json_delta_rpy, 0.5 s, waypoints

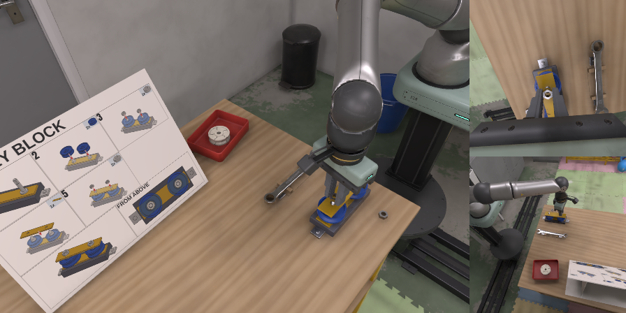R 672 37 89, 0 0 -100, -16 -99 0, 16. Camera 1095 220 662, -46 -52 -72, -70 71 -6

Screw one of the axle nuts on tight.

{"arm": {"position": {"x": 0.1, "y": 0.1, "z": -8.4}, "grip": 0.12}}
